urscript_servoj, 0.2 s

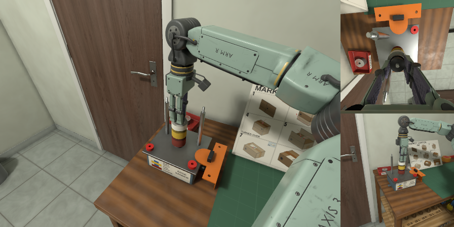R joints 36 121 -77 97 -57 97 167, 661 166 226, 0 0 -100, -98 18 0, 33. Torso joints 618. Base. Head 22 35. Camera 237 33 544, 76 30 -58, 37 -93 0
servoj([0.6207, 2.1110, -1.3506, 1.6897, -1.0019, 1.6933, 2.9189])
rq_move(184)
set_torso([0.618])
set_base([0.000, 0.000, 0.0000])
set_head([0.3792, 0.6179])

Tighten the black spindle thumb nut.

servoj([0.6206, 2.1121, -1.3504, 1.6905, -1.0018, 1.6930, 2.9214])
rq_move(190)
set_base([0.000, 0.000, -0.0002])
set_head([0.3769, 0.6184])
